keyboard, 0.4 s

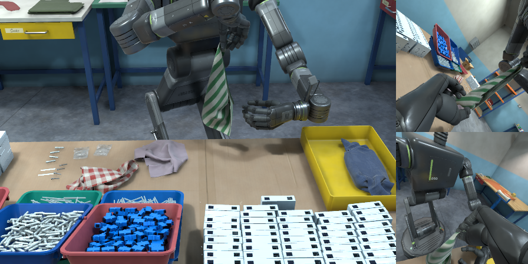R 70 435 1175, -17 95 25, 53 -13 84, 0, tips 12 43 125, 20 52 126, 4 51 127, -13 47 122, -28 49 109. L 154 638 1161, -88 1 47, 47 0 88, 27, tips 15 -26 124, 21 -68 125, 4 -68 125, -12 -67 122, -27 -69 109. Base. Camera 808, -1 53 85, 100 1 0

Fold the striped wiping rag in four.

L> a13 r1 w19 k1 l2 x10 thumb 0 2 1 index 0 1 1 middle 0 1 1
